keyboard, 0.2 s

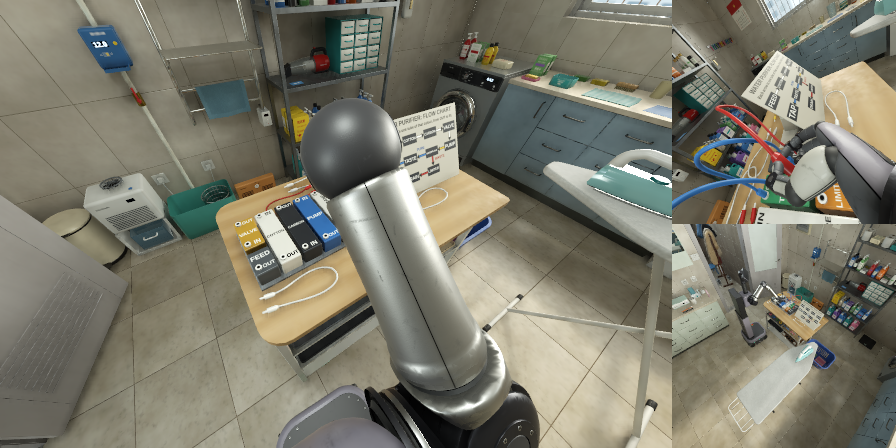R 54 392 568, -52 26 81, 84 30 45, 2, tips 16 28 91, 15 49 92, 5 38 53, -8 36 47. Base. Head -28 48. Camera 1374, 0 74 67, 100 0 0

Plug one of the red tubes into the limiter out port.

> f34 s1 i3 q2 l5 x2
